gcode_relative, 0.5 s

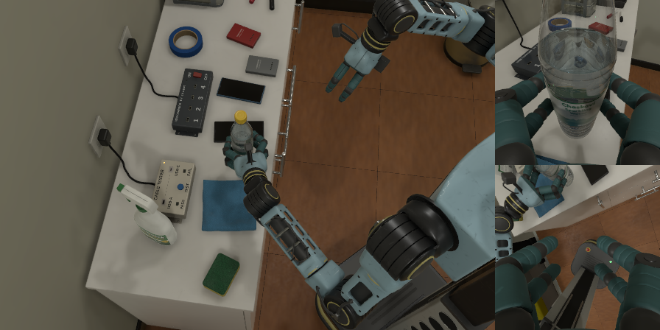R 444 41 345, 8 38 -92, 39 -86 -32, 41, tips 19 -29 131, 19 29 131, -19 29 131, -19 -29 131. L 554 251 126, 86 -35 -38, -37 -93 0, 50, tips 18 33 131, 19 -34 131, -19 -35 131, -19 33 131. Camera 22 589 1314, 36 -23 -90, -58 -81 -2

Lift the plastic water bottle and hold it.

T1 G91 G1 X12.8 Y29.3 Z-16.6 A-13.2 B4.3 C-13.6 S41.4
T2 G91 G1 X-57.7 Y-95.8 Z1.3 A-0.2 B-0.5 C-9.4 S35.6
